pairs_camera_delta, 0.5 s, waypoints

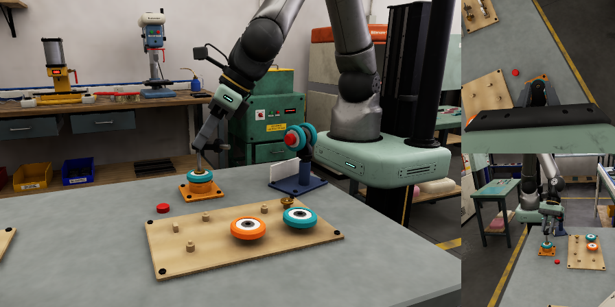R -60 -27 672, -53 81 25, 1 -29 96, 27. Camera 285, -2 -96 -29

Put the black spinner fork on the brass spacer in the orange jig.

position x=+0 y=+10 z=+2 rotation rx=+0.0 ry=+0.1 rz=+0.0 grip=-10
